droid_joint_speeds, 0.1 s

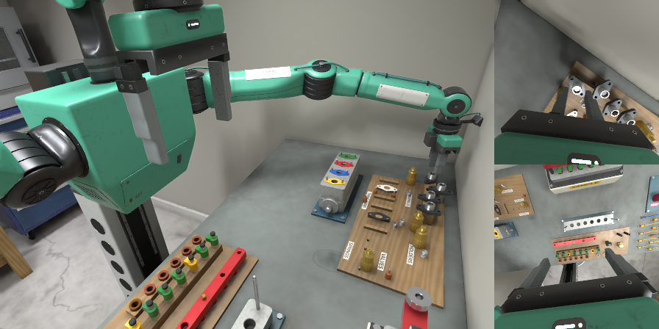R joints 144 40 -110 105 133 -97 59, 465 -187 474, 0 0 -100, 0 -100 0, 110. L joints 91 34 -114 30 111 -79 16, 779 512 98, 0 0 -100, 38 -93 0, 33. Torso joints 631. Base. Camera 674 -411 592, -47 73 -50, 87 49 -9

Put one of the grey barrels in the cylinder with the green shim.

[0.00, 0.00, 0.00, 0.00, 0.00, 0.00, 0.00, 0.00, -0.13, -0.04, 0.05, -0.08, -0.02, 0.08, -0.03, 0.70, 0.000, 0.000, 0.000, 0.00]
